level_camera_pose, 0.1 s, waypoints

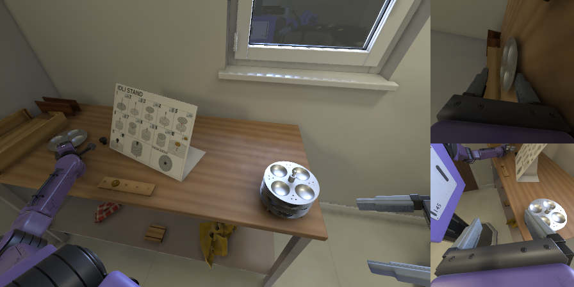R 267 320 133, -76 56 33, 32 -12 94, 94. L -664 551 617, -60 15 79, 9 99 -12, 58. Base. Head 27 41. Camera 1412, 0 66 75, 100 0 0
R567580283424556533532488594094 L334638404440515579509599488058 B500500500 E500500

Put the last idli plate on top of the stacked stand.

L332638407440515579509599488058 E499500
